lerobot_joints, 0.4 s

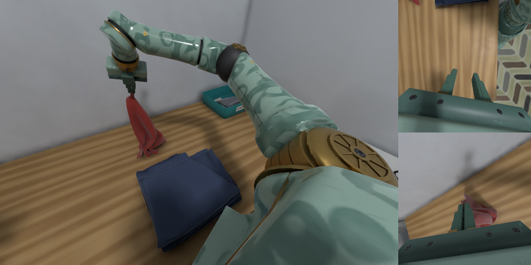R joints 117 43 -88 84 -137 100 47, 677 -291 1043, 51 -11 -85, -54 -81 -22, 2. L joints 103 48 -64 102 -122 133 -114, 491 207 1033, -6 -25 -97, -82 56 -9, 35. Torso joints 222. Base. Head -52 42. Camera 170 -66 1261, 46 -58 -67, -79 -62 0
{"right_j1.pos": 116.7, "right_j2.pos": 43.5, "right_j3.pos": -87.8, "right_j4.pos": 84.3, "right_j5.pos": -137.2, "right_j6.pos": 99.9, "right_j7.pos": 47.2, "right_grip.pos": 2, "left_j1.pos": 103.0, "left_j2.pos": 48.0, "left_j3.pos": -64.0, "left_j4.pos": 102.3, "left_j5.pos": -122.0, "left_j6.pos": 132.6, "left_j7.pos": -114.5, "left_grip.pos": 32, "t1.pos": 221.5, "forward.pos": 0.0, "left.pos": 0.0, "turn_left.pos": 0.0, "pan.pos": -51.9, "tilt.pos": 42.0}

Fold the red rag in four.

{"right_j1.pos": 121.7, "right_j2.pos": 45.9, "right_j3.pos": -84.5, "right_j4.pos": 89.0, "right_j5.pos": -137.6, "right_j6.pos": 103.3, "right_j7.pos": 52.0, "right_grip.pos": 3, "left_j1.pos": 103.0, "left_j2.pos": 48.0, "left_j3.pos": -64.0, "left_j4.pos": 102.3, "left_j5.pos": -122.0, "left_j6.pos": 132.6, "left_j7.pos": -114.5, "left_grip.pos": 33, "t1.pos": 221.5, "forward.pos": 0.0, "left.pos": 0.1, "turn_left.pos": 0.0, "pan.pos": -51.9, "tilt.pos": 42.0}
